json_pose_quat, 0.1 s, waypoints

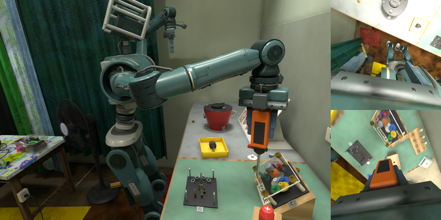R 485 -482 302, 0 -1 -100, 84 -54 0, 42. L 247 251 523, 0 0 -100, 0 -100 0, 110. Base. Camera 264 -982 541, -7 95 -30, 100 5 -8
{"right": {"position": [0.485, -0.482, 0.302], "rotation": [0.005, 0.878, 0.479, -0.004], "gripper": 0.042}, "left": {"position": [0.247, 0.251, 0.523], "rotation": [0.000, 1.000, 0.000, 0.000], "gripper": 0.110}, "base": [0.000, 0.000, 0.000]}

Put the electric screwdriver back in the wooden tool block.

{"right": {"position": [0.483, -0.509, 0.294], "rotation": [0.006, 0.874, 0.487, -0.006], "gripper": 0.032}, "left": {"position": [0.247, 0.252, 0.523]}}
